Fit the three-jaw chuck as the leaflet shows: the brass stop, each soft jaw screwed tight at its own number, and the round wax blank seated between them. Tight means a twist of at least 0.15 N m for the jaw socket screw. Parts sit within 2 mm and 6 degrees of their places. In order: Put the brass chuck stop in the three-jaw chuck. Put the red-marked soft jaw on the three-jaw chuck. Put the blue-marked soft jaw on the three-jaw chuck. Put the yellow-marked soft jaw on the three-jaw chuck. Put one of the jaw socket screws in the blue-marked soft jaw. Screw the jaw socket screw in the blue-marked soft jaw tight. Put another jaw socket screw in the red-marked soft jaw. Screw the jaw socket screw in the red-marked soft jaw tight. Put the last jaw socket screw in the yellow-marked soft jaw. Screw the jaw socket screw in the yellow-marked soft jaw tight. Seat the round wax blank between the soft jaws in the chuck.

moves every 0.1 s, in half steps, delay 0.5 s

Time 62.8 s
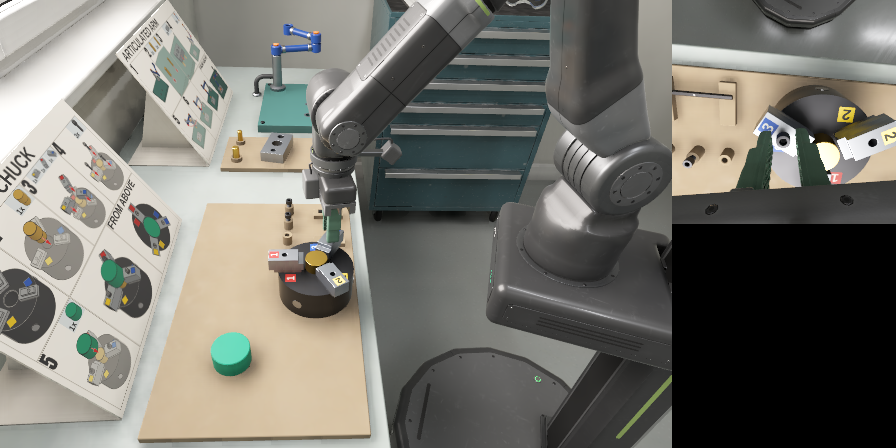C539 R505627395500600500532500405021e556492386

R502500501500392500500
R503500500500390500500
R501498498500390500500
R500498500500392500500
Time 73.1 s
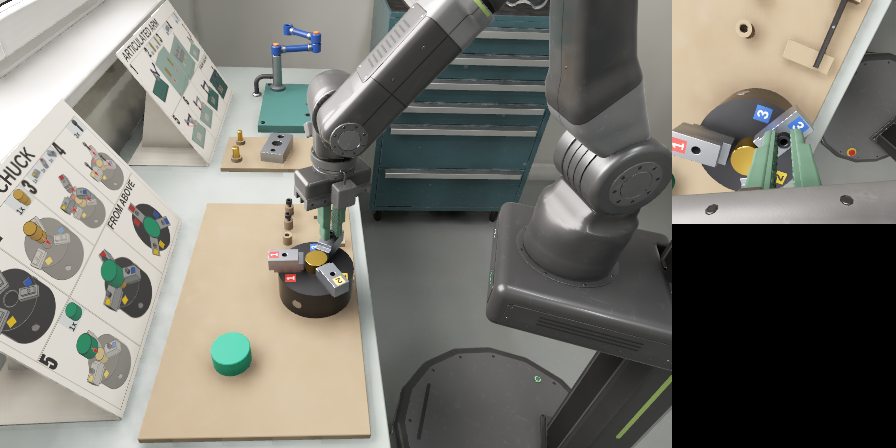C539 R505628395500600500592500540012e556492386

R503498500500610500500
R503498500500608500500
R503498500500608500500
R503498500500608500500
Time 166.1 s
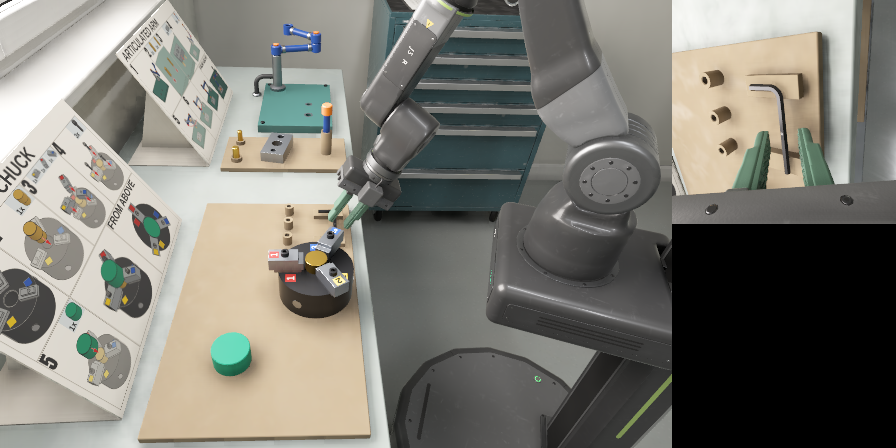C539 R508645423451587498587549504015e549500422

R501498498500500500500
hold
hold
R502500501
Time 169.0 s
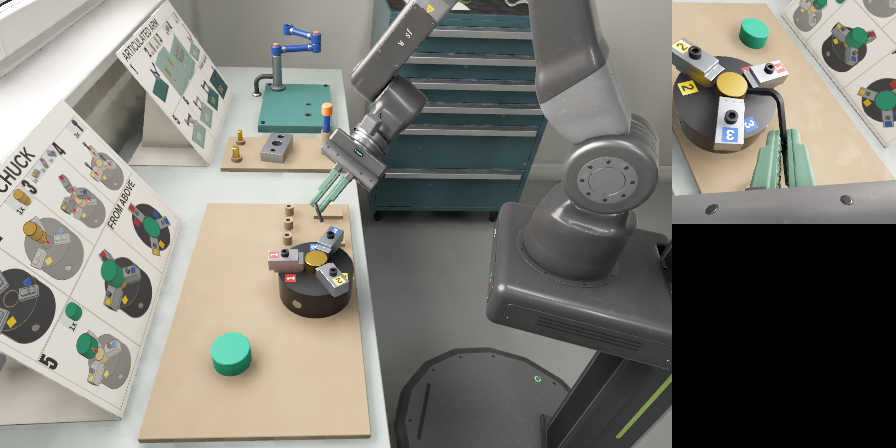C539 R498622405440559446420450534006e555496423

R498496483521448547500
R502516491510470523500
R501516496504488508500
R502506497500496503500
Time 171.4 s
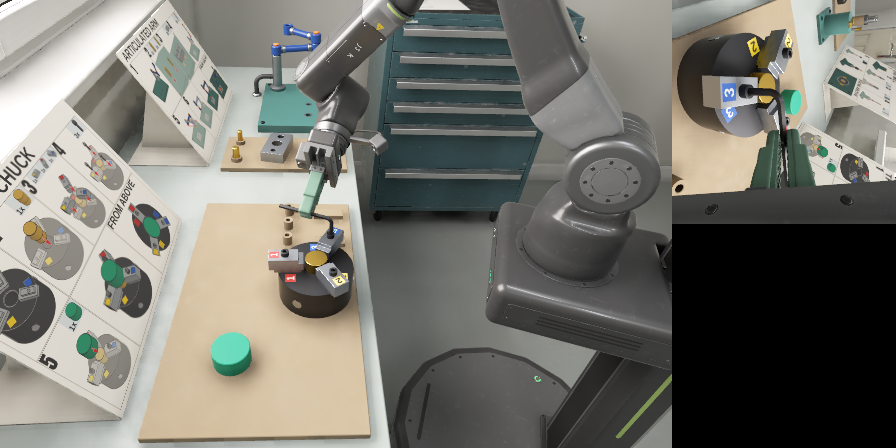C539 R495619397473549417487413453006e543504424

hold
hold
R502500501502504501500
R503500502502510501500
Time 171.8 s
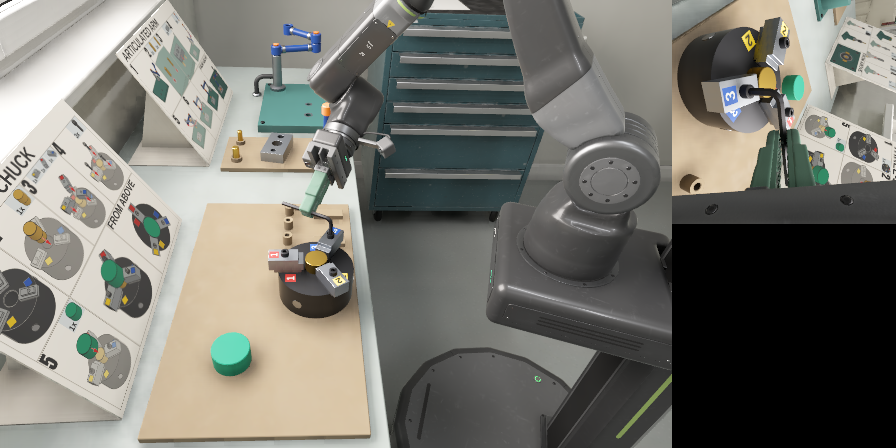C539 R495620398466549420480413455006e545503424

R505500507500520500500
R507500511500528500500
R507500513500532500500
R510500513500532500500
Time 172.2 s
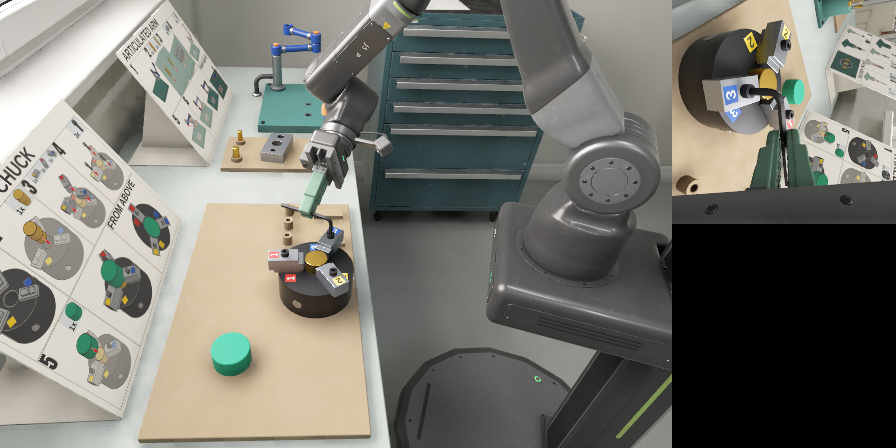C539 R495620398468549419481413454006e544504424

R510500513501532498500
R513500513501530498500
R511500511501526498500
R513500510500522497500
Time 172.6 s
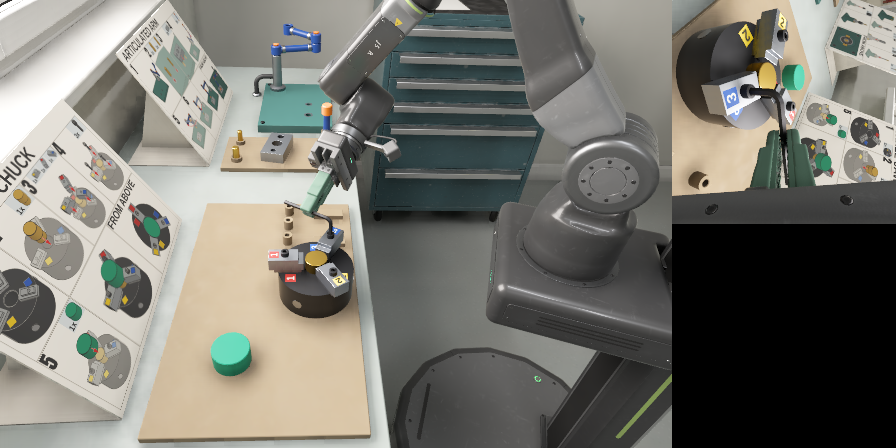C539 R495620400455549426474413458006e547502425

R509500507
hold
R508500503500500500500
hold
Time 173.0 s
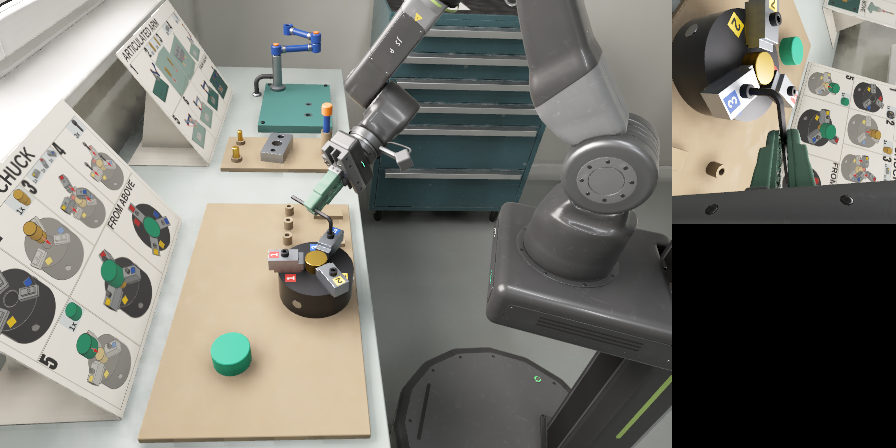C539 R496620402439549438466413465006e551500426

hold
R500500497501482498500
R496500492501468498500
R496498492501474498500
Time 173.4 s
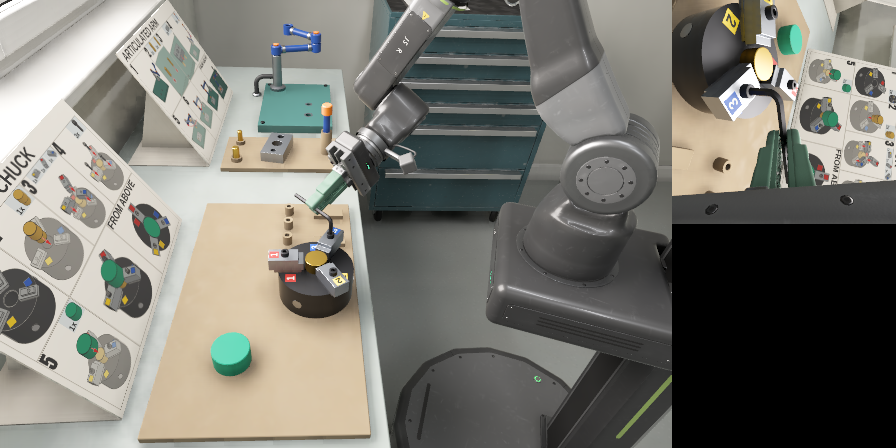C539 R497620402435549442463413467006e553499426

R500496497500490500500
R501494498
R503492500
R501488498
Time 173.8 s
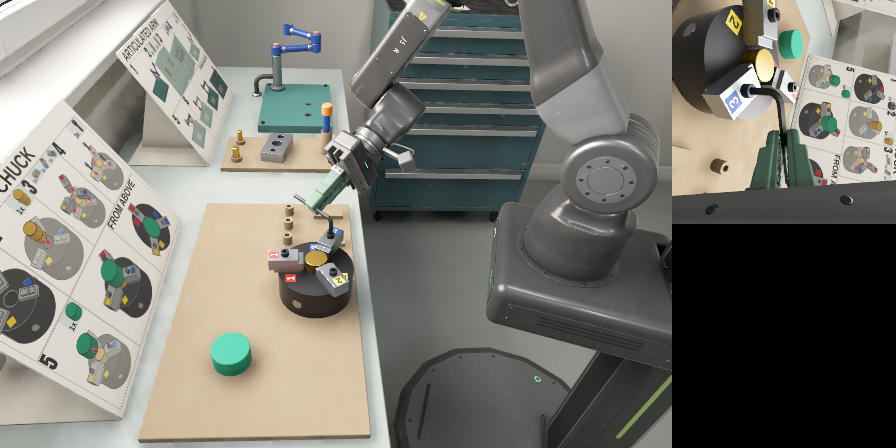C539 R496620402440549437466413465006e552499426

R500486497502498501500
R490486487502490504500
R475488473504482508500
R455486457506468515500
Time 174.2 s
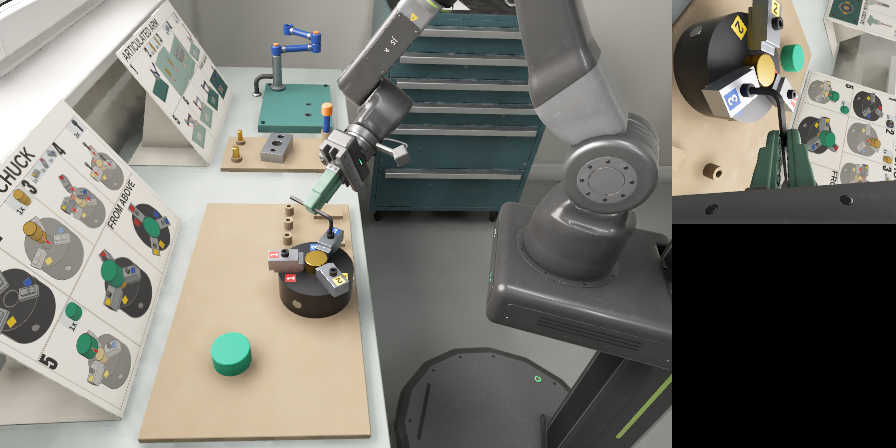C539 R496620401445549433468413462006e551500426

R442480444509458520500
R436478439511456521500
R442482441509458520500
R459502458506470512500
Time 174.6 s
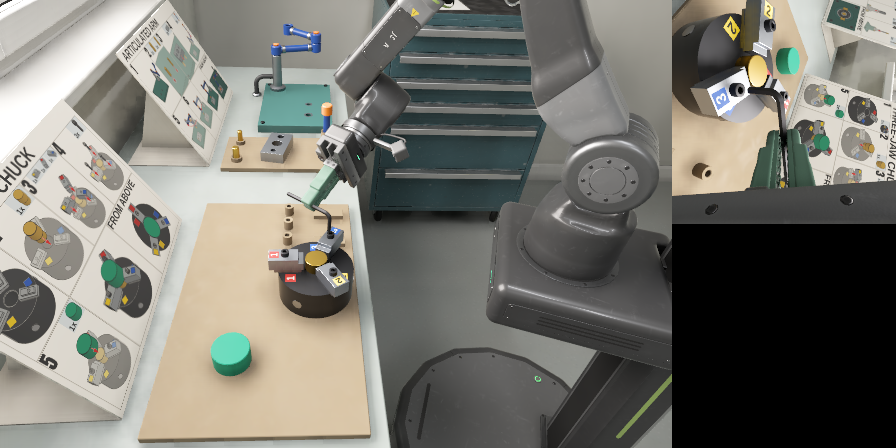C539 R494617400447549431472413460006e552499424

R479518478502484504500
R493516492
hold
hold
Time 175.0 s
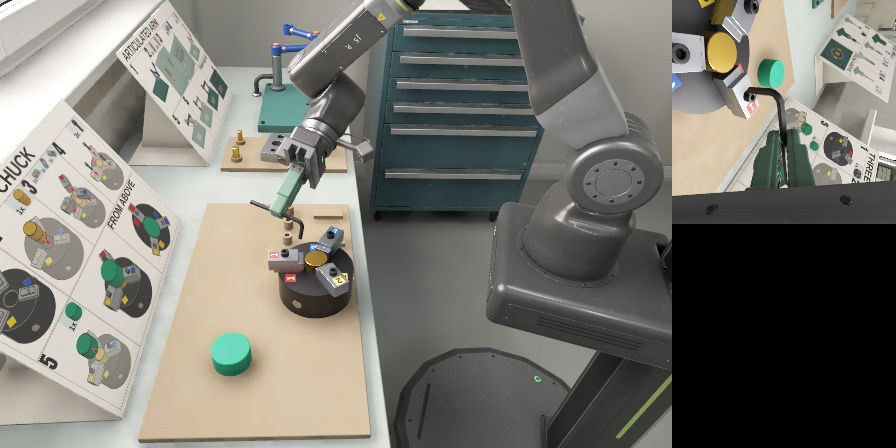C539 R482613388463548421498414449006e545501417

hold
hold
hold
R502502501506504499500
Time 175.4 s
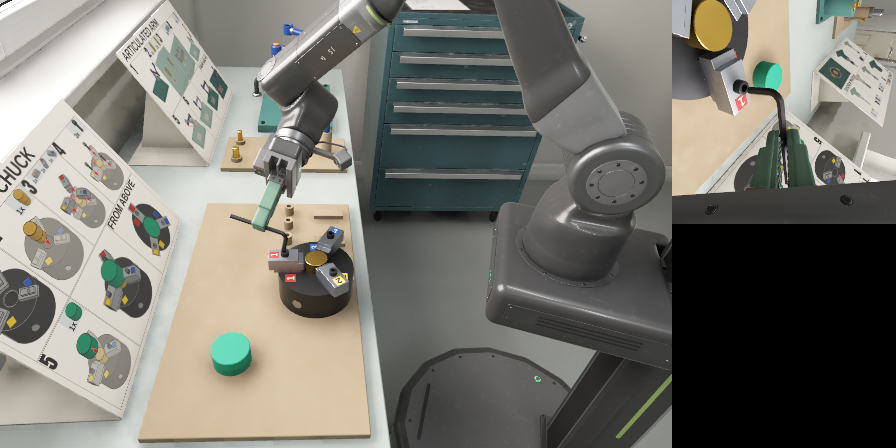C539 R477616384470548418506415448006e539505414

R502504504510508500500
R502504501
R502504501
R503504500
hold
R504502498501496498500
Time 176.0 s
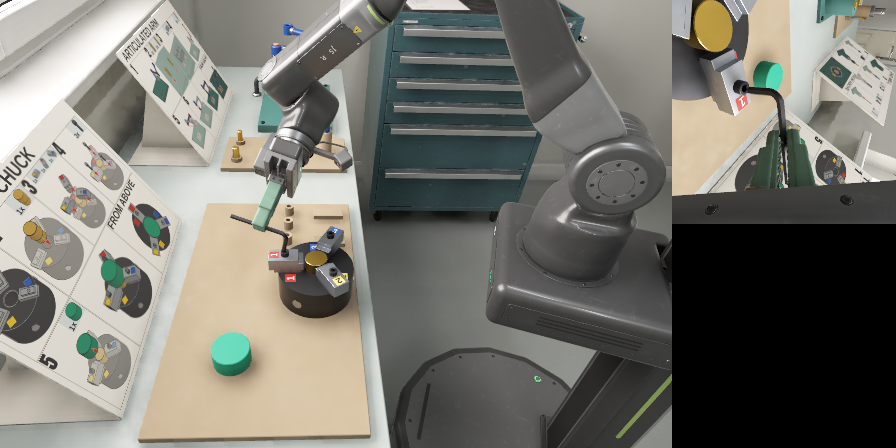C539 R477616384469549419506416447006e539505414

R502504497501492493500
R498506493497484485500
R495508493495482478500
R496510502496500479500
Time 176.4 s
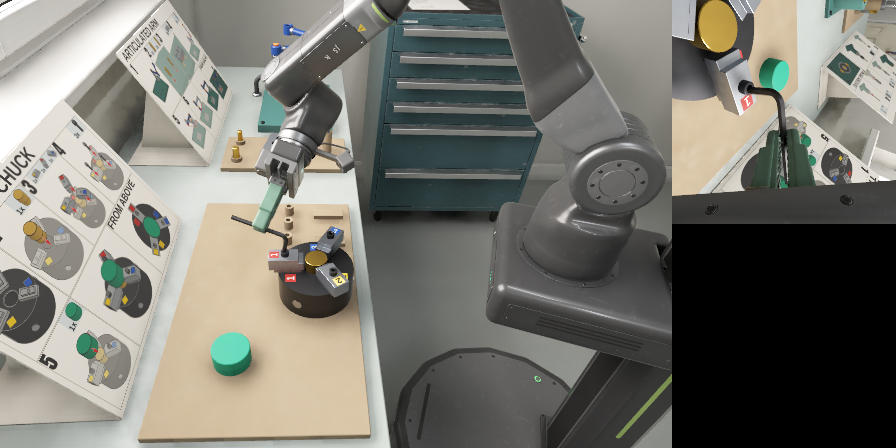C539 R477617384467551421504417444006e540504413

R498508509497522485500
R502504514499534492500
R502500514499532494500
R501500506500512497500
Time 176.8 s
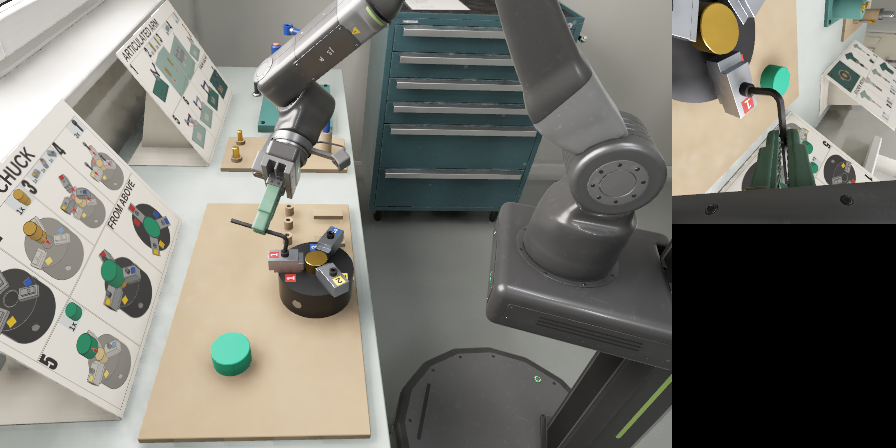C539 R477618383475553419503416445006e537506413

R500500497500492497500
R501500496501488498500
hold
hold
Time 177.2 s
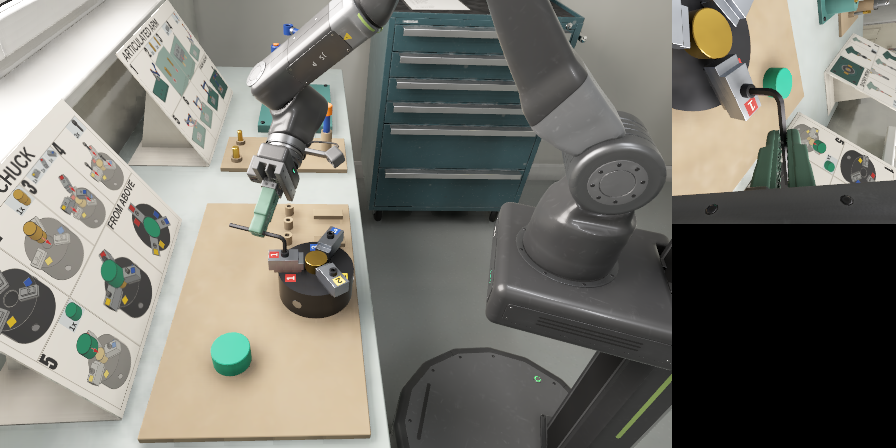C539 R476620385473553419487415449006e537507413

hold
hold
hold
hold
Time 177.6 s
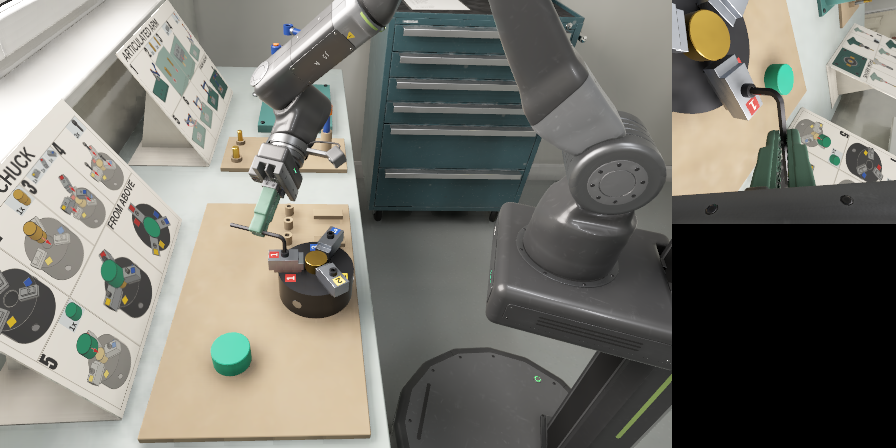C539 R476620385474554420484416449006e537507413

hold
R503500502500504500500
R503502505500508500500
R505500509500518500500
R507500513500528500500
R509500515500532500500
R509500515501532498500
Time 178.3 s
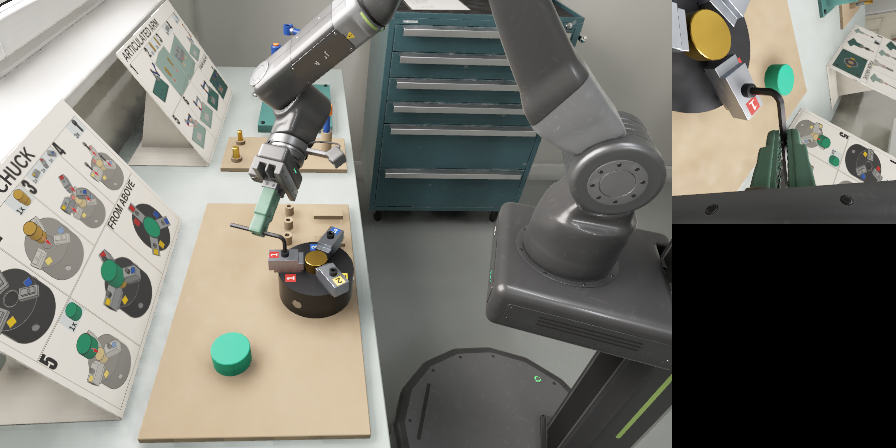C539 R476620385473554420485416448006e537507413

R510500513501532498500
R512500514501530498500
R513500513501526498500
R511500511501522498500
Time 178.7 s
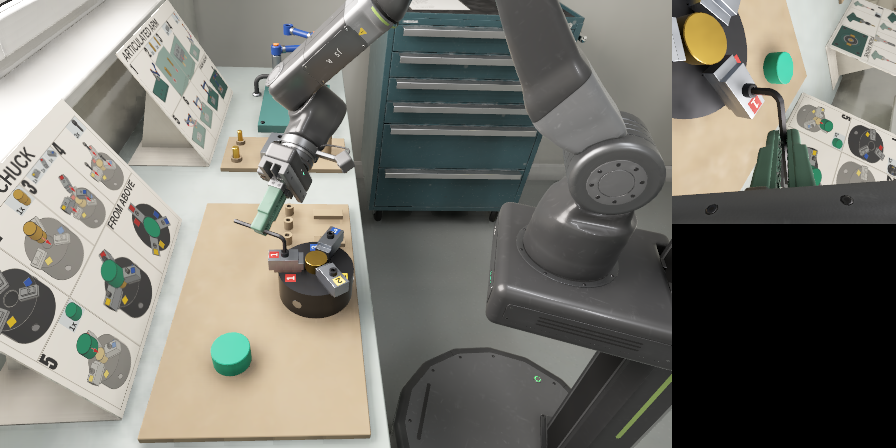C539 R477620387460553425477415452006e539505414

hold
R508500506500504497500
hold
hold
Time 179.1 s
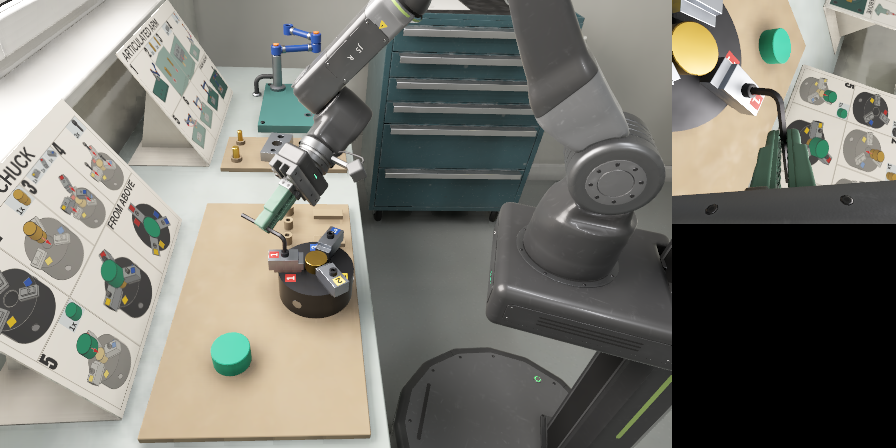C539 R478620389444553436467415458006e543502415

R502500497501482498500
R499498492501466498500
R498498493501474498500
R500498497500490500500
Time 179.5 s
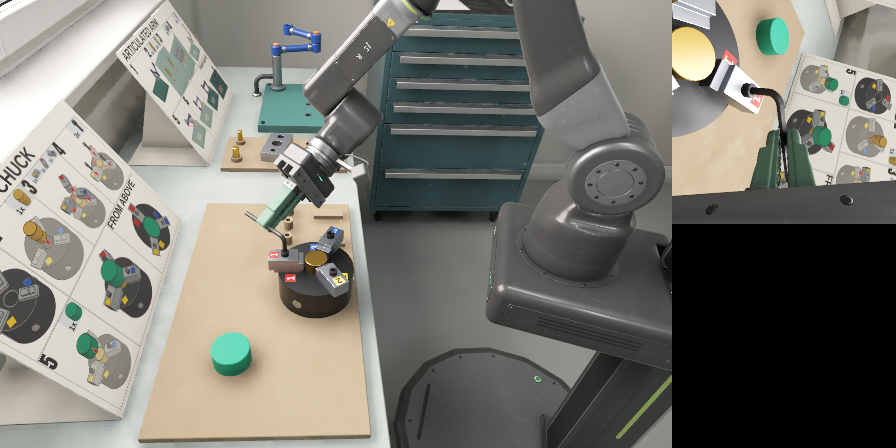C539 R478620390440553440464415461006e545500414

R501494498
R503490500
R503486500
R504486498
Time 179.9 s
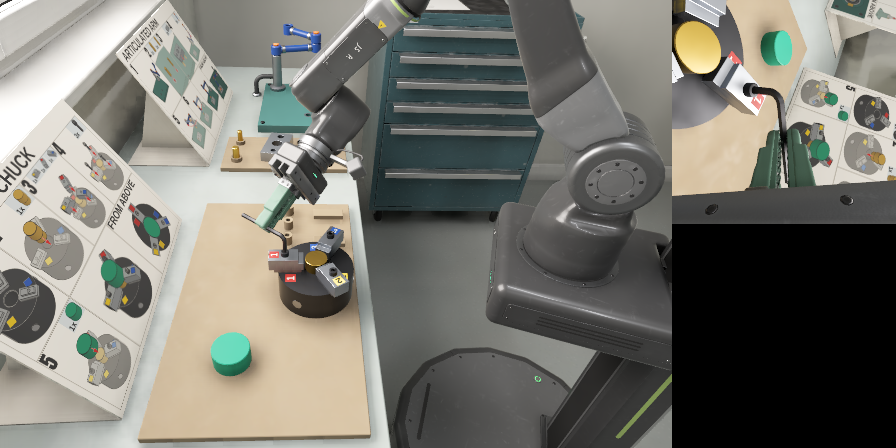C539 R478620389450554432469416456006e543502415

R513488490502492504500
R527488478505480509500
R547484463508468516500
R562480450509458520500
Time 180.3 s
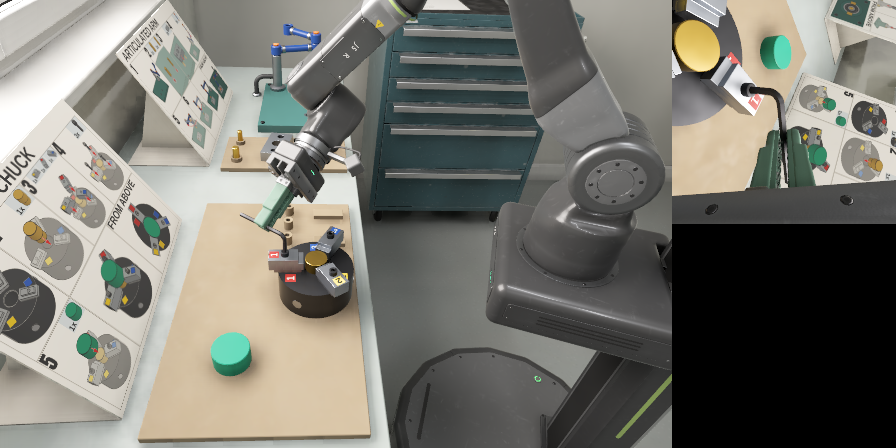C539 R478619389451554431470416455006e543502414

R569480445508452522500
R565484447507454521500
R547500463503468512500
R528516481500482503500
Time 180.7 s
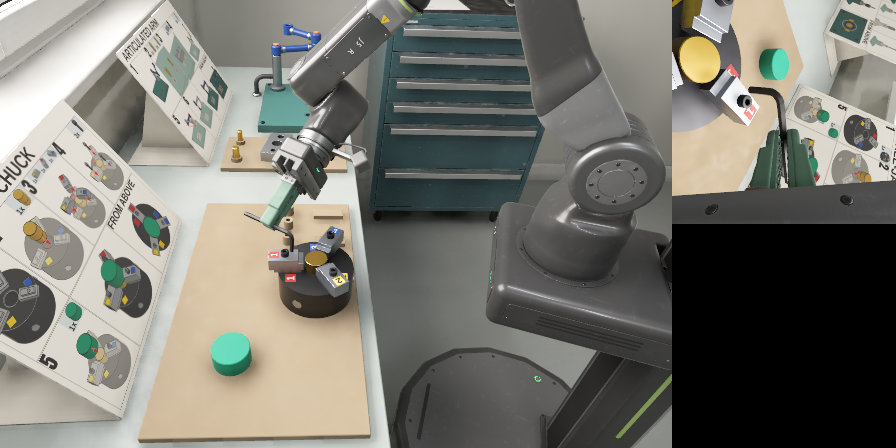C539 R481616385455553428479416451006e545500413

R511516493500492497500
hold
hold
hold
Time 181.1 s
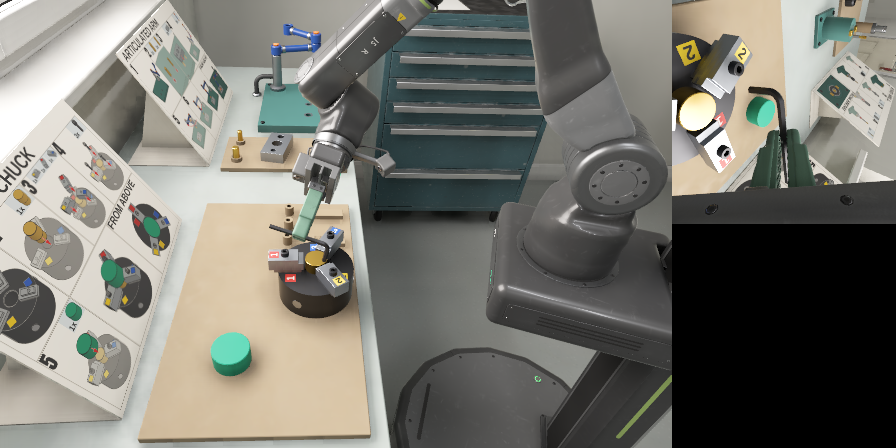C539 R495613375472552419509418444006e549497409

R502502501504504501500
R500506503507506501500
R502506501506504502500
R500504500
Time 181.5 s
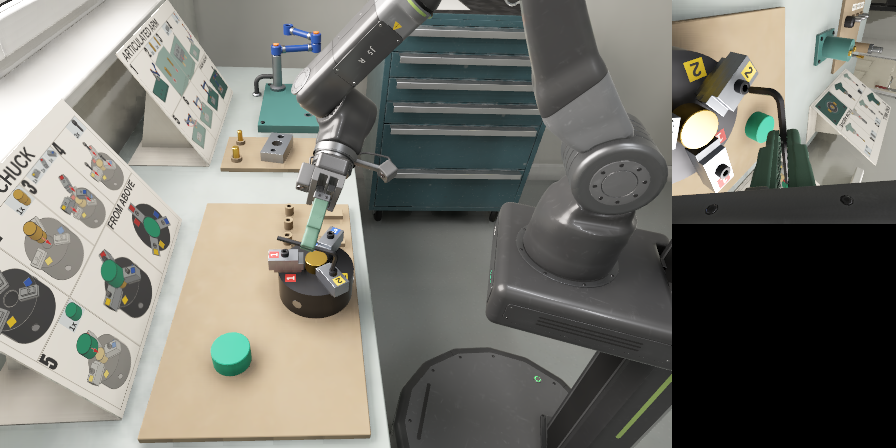C539 R497616373476552418511418444006e546498408

R502504501
R503504500
R504504498502496497500
R504506498502490491500
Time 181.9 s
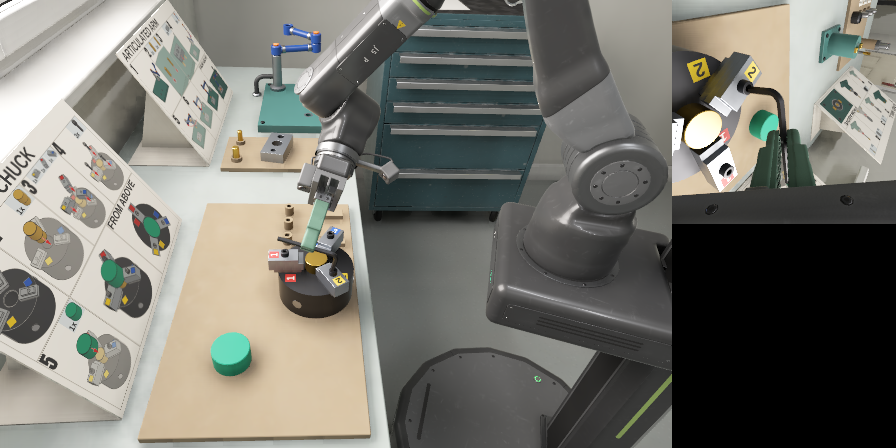C539 R497617373474555420510419442006e547498407

R499508494500484484500
R497510495497484478500
R497508500497500478500
R498506509500520484500
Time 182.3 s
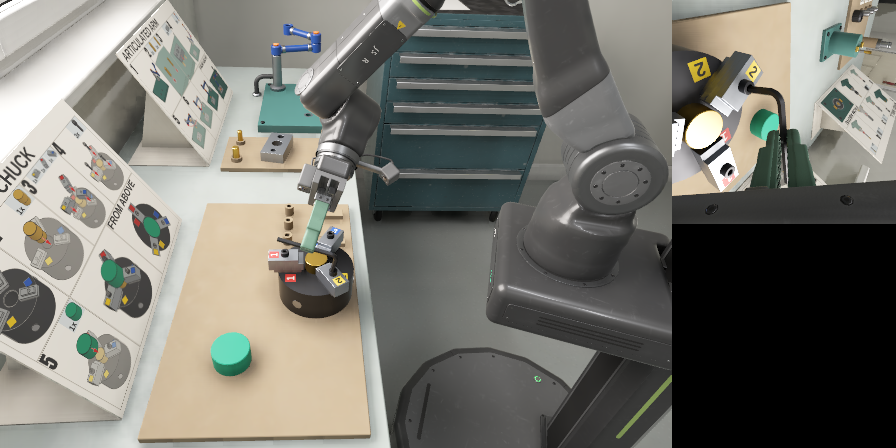C539 R497617373474554420510419442006e547498407

R500502513499534492500
R502502514499534494500
R501502506500512497500
R501502498500492497500
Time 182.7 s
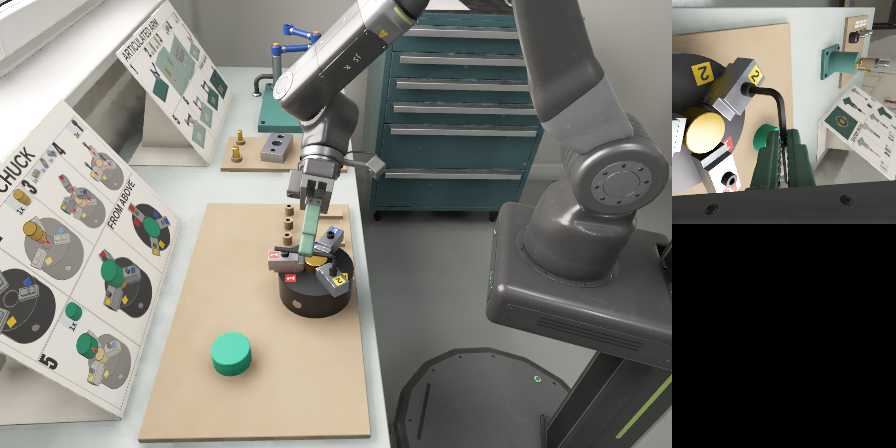C539 R496619372489556418504418443006e543501406

R501500496501488498500
hold
hold
hold
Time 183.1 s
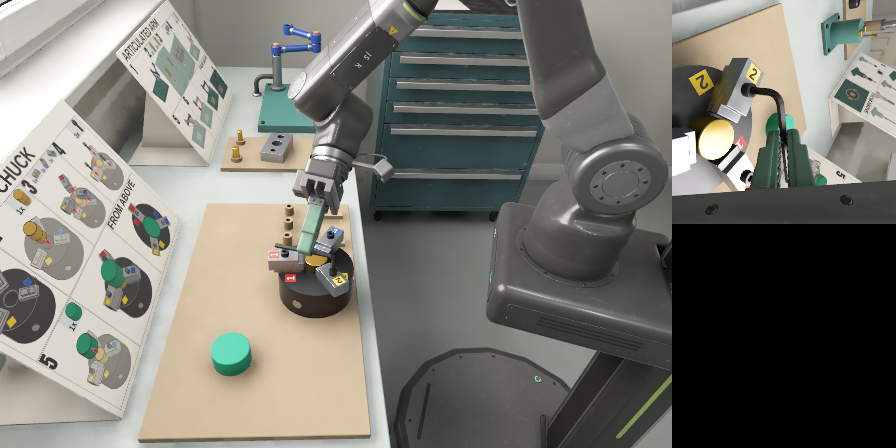C539 R496620375476557421488418445006e544500408

R503500502498502499500
R503500505498508499500
R504500508500520500500
R506500512502528501500
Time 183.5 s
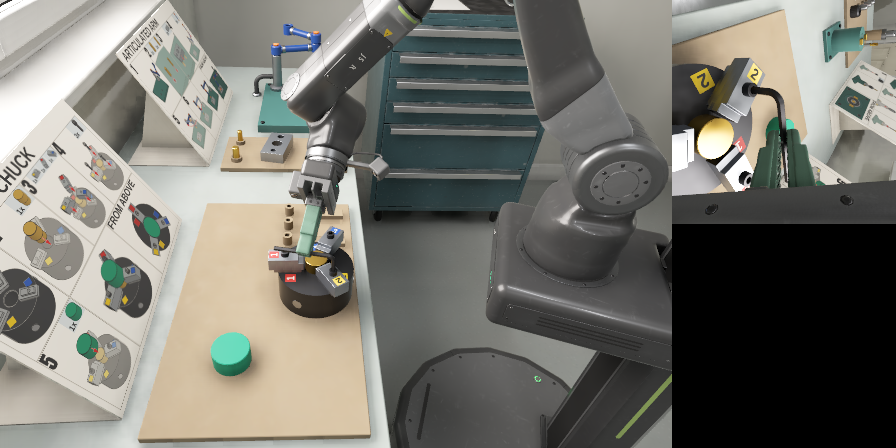C539 R495620374481557420490418443006e543500407

R508500516500532500500
R508500516501532498500
R509500517502532497500
R510500516501530498500
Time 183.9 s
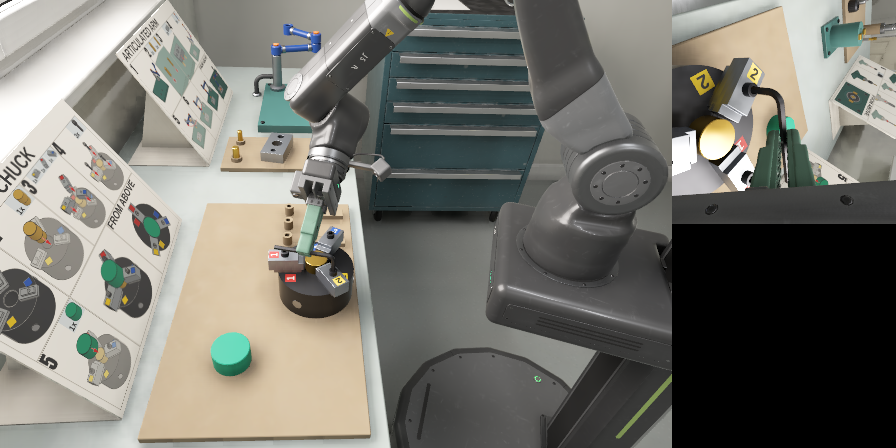C539 R495620375477557421487418445006e543500408

R509500515500526497500
R510502513500522497500
R510502510501514498500
hold
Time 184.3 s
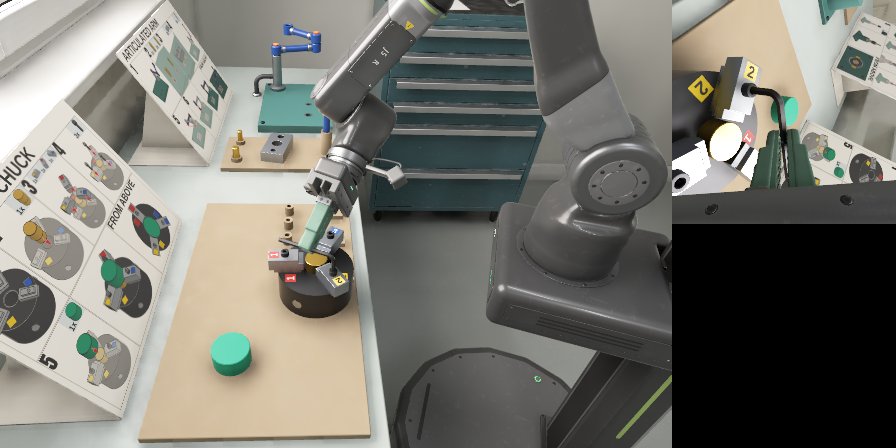C539 R496620377459556428476418449006e548498409

R506502505501502496500
hold
hold
R501500498501482498500
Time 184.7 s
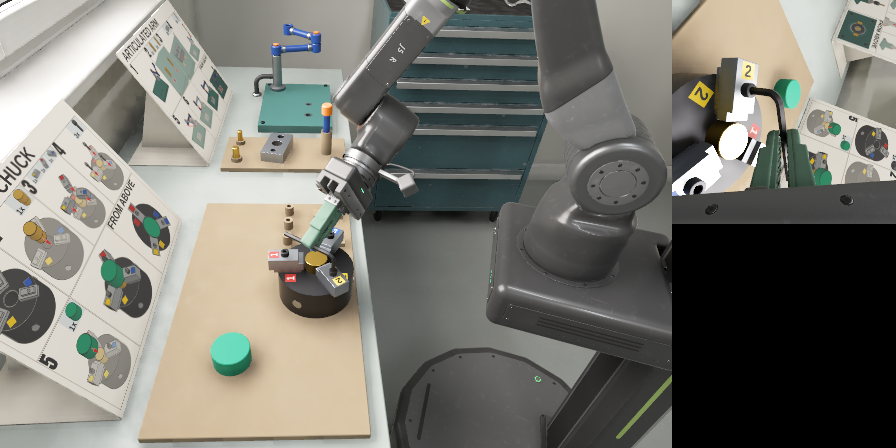C539 R497620379447556436468417454006e551496410

R499500492501468498500
R499500492501474498500
R501498496
R503494500
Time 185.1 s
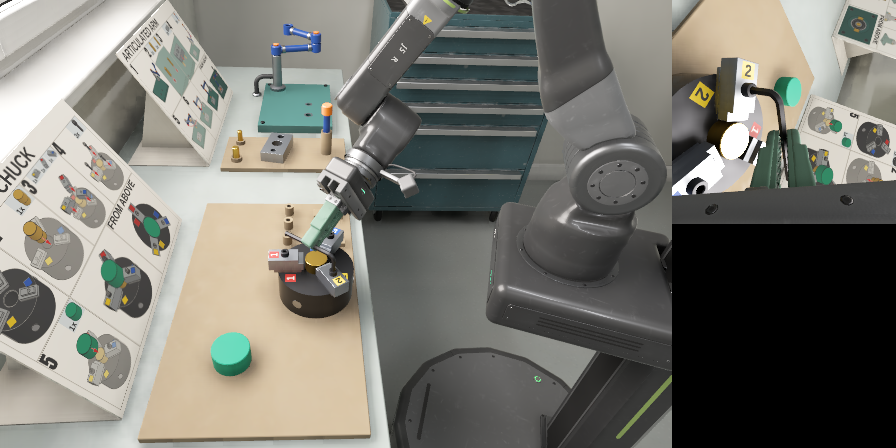C539 R497620379447556437467417454006e551495410

R503490500
R503488500
R502488501498502499500
R501490506496510492500
